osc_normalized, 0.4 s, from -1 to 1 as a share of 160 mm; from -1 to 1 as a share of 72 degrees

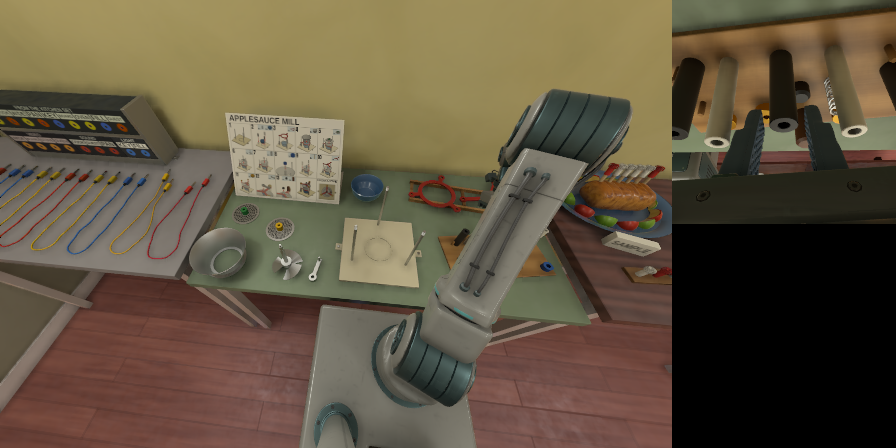R 438 -276 82, -48 -7 -88, 15 -99 0, 31. Base. Camera -4 158 651, 58 7 -81, 12 -99 0

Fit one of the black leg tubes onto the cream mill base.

[-0.001, -0.001, -0.055, 0.000, 0.000, 0.000, 0.43, 0.000, 0.000, 0.000]
